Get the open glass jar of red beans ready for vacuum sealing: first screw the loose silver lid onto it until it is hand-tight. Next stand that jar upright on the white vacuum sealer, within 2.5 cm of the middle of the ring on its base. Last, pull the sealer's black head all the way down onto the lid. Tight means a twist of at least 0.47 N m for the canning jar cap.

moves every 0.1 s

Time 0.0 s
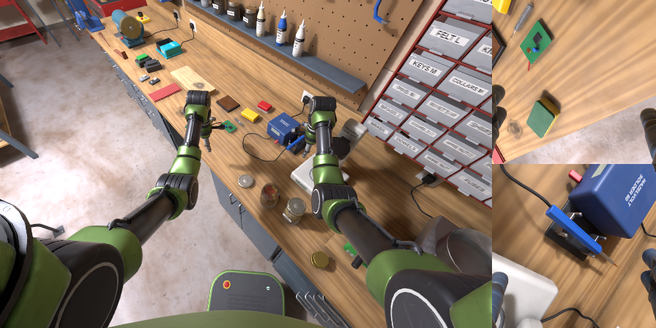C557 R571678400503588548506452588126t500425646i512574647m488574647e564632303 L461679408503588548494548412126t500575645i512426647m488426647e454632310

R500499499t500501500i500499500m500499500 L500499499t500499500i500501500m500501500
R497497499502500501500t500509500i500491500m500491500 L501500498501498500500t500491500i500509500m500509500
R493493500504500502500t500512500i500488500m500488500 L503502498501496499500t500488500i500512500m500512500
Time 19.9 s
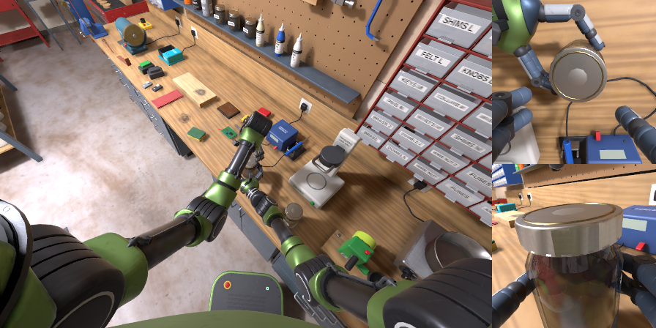C557 R506707381499515599600500500068t500459645i512544646m488544646e552656256 L511679384513599499449507586081t500549645i512451646m488452647e474641294

R527445489501506500500 L522467505505483483500
R542449489501506500500 L522469505505483482500
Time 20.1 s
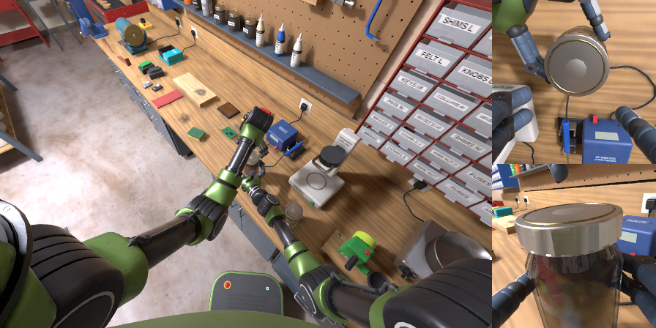C557 R510698380502515599600500498068t500459645i512544646m488544646e555657250 L515674386522598504442510581081t500549645i512451646m488452647e475640295

R555457490501505500500 L523470504505482482500
R563467491501505500500 L523472502504482482500
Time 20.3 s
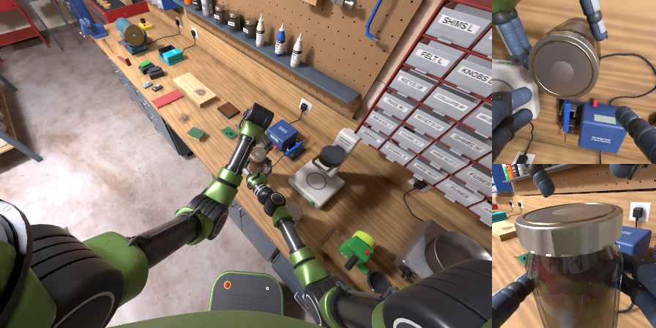C557 R518691379505514599600501495068t500459645i512544646m488544646e558657243 L519669387531595510435514575081t500549645i512451646m488452647e475640295

R568476492501505499500 L523473500503482482500
R570484492501506499500 L523475498502483482500
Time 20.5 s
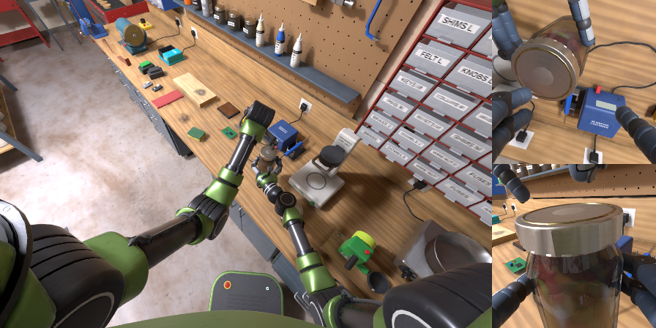C557 R529687377508514599600501492068t500459645i512544646m488545646e559657239 L523665388539591515429519568081t500549645i512451646m488452647e475640295

R571491491500506500500 L523477495502483482500
R571500490500507500500 L523480492501483481500
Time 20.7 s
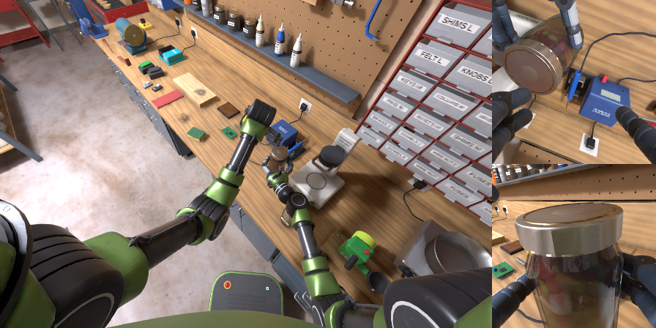C557 R541685376511514598599500489068t500459645i512544646m488545646e559657235 L527661387546586520425526561081t500549645i512451646m488452647e476640295

R570508489500508500500 L523482489500483481500
R568515488501510500500 L523485486499483481500
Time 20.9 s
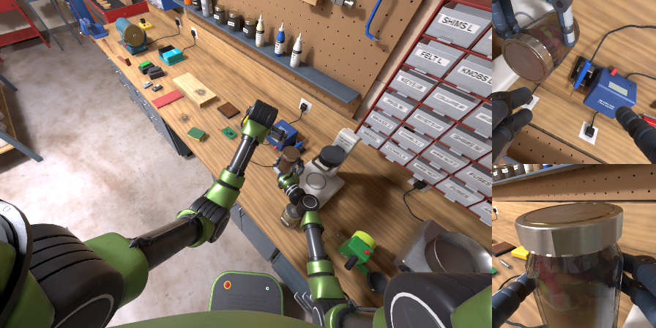C557 R553686375514514598599500485068t500459645i512544646m488545646e559657234 L531657386553581526423534554081t500549645i512451646m488452647e476641293

R567521487501511500500 L523488484498483481500
R565523486500511500500 L524491481497483481500
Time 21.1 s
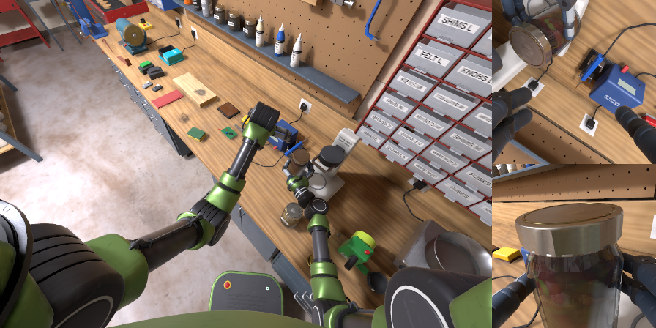C557 R564689373520514597598501480068t500459645i512544646m488545646e558657233 L535655384559575531422542546081t500549645i512451646m488452647e476642291

R563522485500511499500 L523493478496483482500
R556520485500511499500 L523496475495483482500
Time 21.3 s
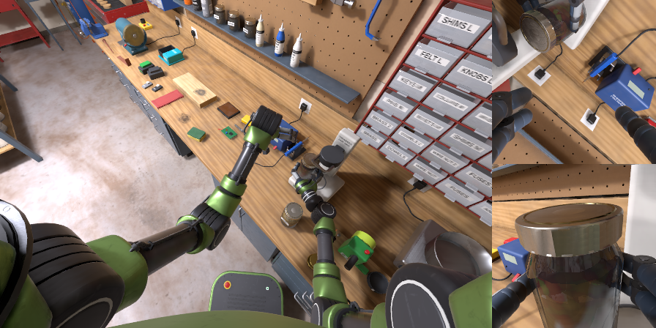C557 R575694371526514596597501474068t500459645i512545646m488545646e558657234 L540654381563569535423551537081t500549645i512451646m488452647e476643289

R546518486500509500500 L523497473495483482500
R532515489500507500500 L522500470494483482500
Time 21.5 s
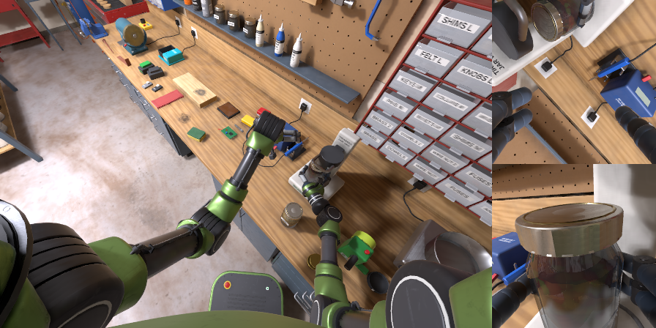C557 R584697369531514594595500469068t500459645i512545646m488545646e557657235 L544654377566564540425560528081t500549645i512451646m488452647e476645286

R519512493 L522502468493483482500
R508509496 L521504467492484482500
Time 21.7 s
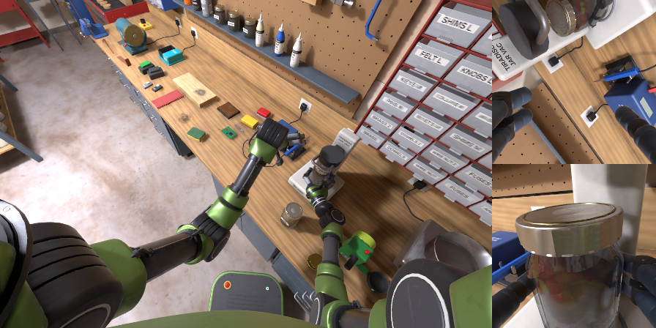C557 R588700368533514593594500466068t500459645i512545646m488545646e557657235 L548654373568558545429568518081t500549645i512451646m488452647e475647282

R502505498 L521505466492484482500
L522506465491484482500
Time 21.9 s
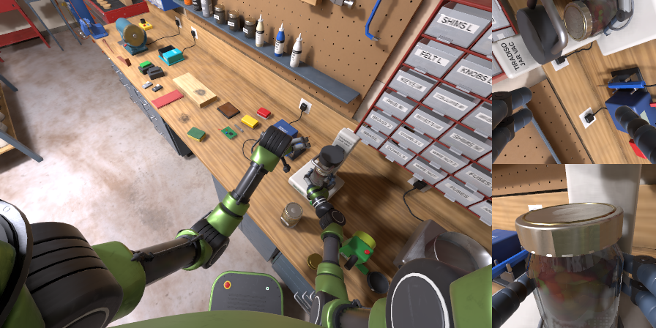C557 R589701368534514593594500466068t500459645i512545646m488545646e558657236 L551654368569553548435576509080t500549645i512451646m488452647e475648278

L522508464490484483500
L522508464490484483500
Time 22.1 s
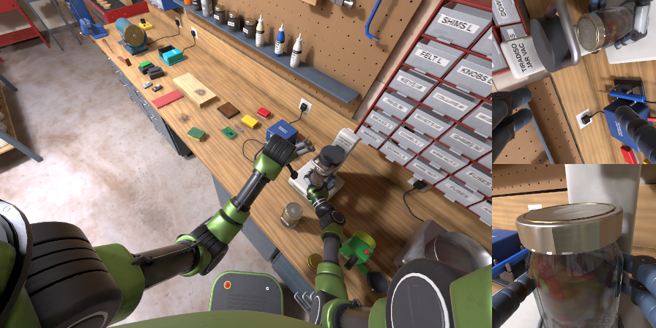C557 R589701368534514593594500466068t500459645i512545646m488545646e558657236 L556656362570549552443582499081t500549645i512451646m488452647e474650275

L521509463489485483500
L520508465489486484500
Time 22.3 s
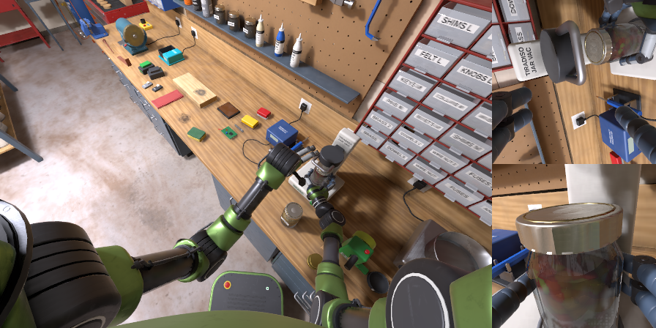C557 R589701368534514593594500466068t500459645i512545646m488545646e558657237 L559657356569546556451587489080t500549645i512451646m488452647e473651271

L518507468489487486500
L514506474491489489500
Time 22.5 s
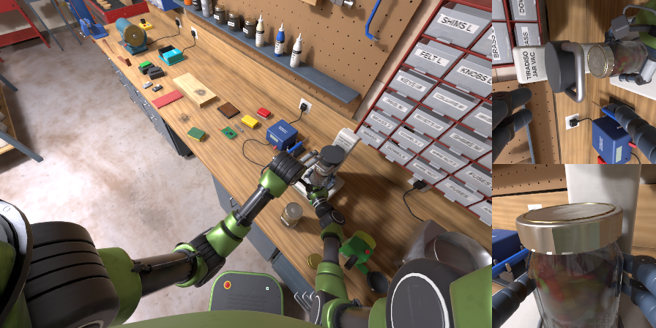C557 R589701368534514593594500466068t500459645i512545646m488545646e558657237 L563658351568543559460590480080t500549645i512451646m488452647e472652268

L510504481493492492500
L505502488496496495500
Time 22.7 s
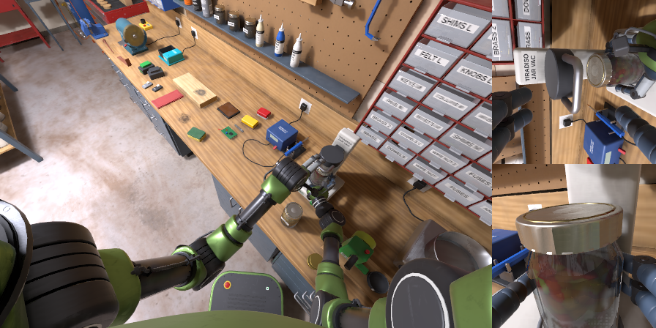C557 R589701368534514593594500466068t500459645i512545646m488545646e558657237 L565659348567543561466590474080t500549645i512451646m488452647e472652267

L502501493498498497500
hold
